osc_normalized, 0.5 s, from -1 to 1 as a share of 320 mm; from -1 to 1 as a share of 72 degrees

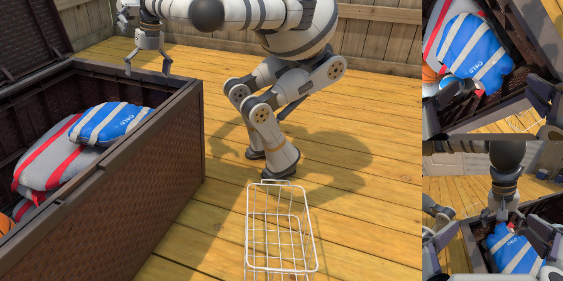R 492 -98 660, -18 88 -43, 96 26 13, 120. L 518 10 533, 17 3 -98, -98 -13 -18, 120. Camera 700 1131 1010, -28 -78 -56, -94 35 -1

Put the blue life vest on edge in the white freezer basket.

[0.021, -0.060, -0.009, -0.002, 0.012, 0.000, -1.00, -0.006, 0.001, -0.180, -0.004, -0.002, -0.003, -1.00]
